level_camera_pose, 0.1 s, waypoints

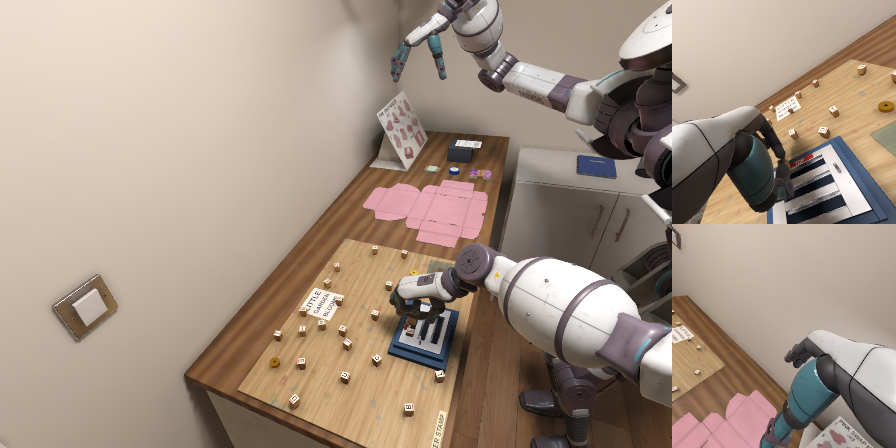R 240 269 1203, 0 100 0, -98 0 18, 119, tips 21 -14 152, 30 130 154, 6 130 155. L 132 706 613, -9 100 2, 93 10 -34, 3, tips 24 -41 133, 27 -73 136, 9 -55 79. Base. Camera 1644, -5 56 83, 100 8 0
R560567551500600500402500518119t500500500i500500500m500500500 L533676403491600502593510466003t500500500i500500500m500500500 B500500500

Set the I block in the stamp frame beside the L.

L533677403491600503593509465000t501493497i501507497
